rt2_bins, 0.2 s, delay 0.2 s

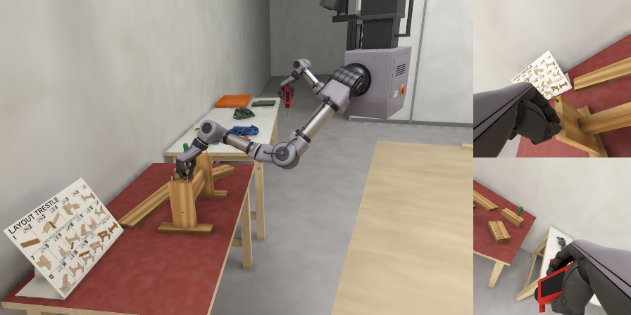R 659 -379 422, 0 0 -100, 97 26 0, 31, tips -7 19 121, 22 61 123, 5 70 125, -13 77 122, -32 65 109. L 551 591 268, 0 8 -100, -67 -74 -6, 0, tips 15 -39 124, 21 -50 125, 5 -54 125, -12 -43 56, -28 -40 51. Base. Camera -435 1423 801, 61 -72 -34, -77 -63 -6

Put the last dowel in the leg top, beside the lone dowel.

0 128 128 128 128 128 128 213 128 128 128 128 128 128 128 128 128 128 128 128 128 128 128 128 128 127 128 129 128 255 128 128 128 128 128 128 128 128 128 128 128 128 128 128 128 128 128 128
